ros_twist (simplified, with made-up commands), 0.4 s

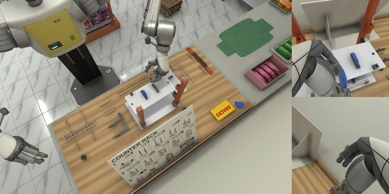R 659 -282 1059, 42 21 -89, 80 39 47, 57, tips 13 14 134, 26 87 136, 6 88 136, -11 44 72. L 583 292 1002, -25 -50 -83, -96 3 27, 30, tips 13 -17 134, 16 -77 135, 7 -49 67, -11 -47 60. Base. Camera 920 67 1701, -33 19 -92, 54 84 -2

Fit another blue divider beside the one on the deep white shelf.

right_twist: {linear: {x: 0.000, y: 0.000, z: 0.000}, angular: {x: 0.00, y: 0.00, z: 0.00}}
right_gripper: {position: 0.057}
right_thumb: {thumb_x: 0.000, thumb_y: 0.000, thumb_z: 0.000}
right_index: {index_x: 0.000, index_y: 0.000, index_z: 0.000}
right_middle: {middle_x: 0.000, middle_y: 0.000, middle_z: 0.000}
right_ring: {ring_x: 0.000, ring_y: 0.000, ring_z: 0.000}
left_twist: {linear: {x: 0.090, y: 0.014, z: -0.018}, angular: {x: -0.39, y: -0.47, z: 0.17}}
left_gripper: {position: 0.015}
left_thumb: {thumb_x: -0.003, thumb_y: 0.000, thumb_z: 0.000}
left_index: {index_x: 0.000, index_y: 0.000, index_z: 0.000}
left_middle: {middle_x: 0.000, middle_y: 0.000, middle_z: 0.000}
left_ring: {ring_x: 0.000, ring_y: 0.000, ring_z: 0.000}
cmd_vel: {linear: {x: 0.000, y: 0.000}, angular: {z: 0.000}}
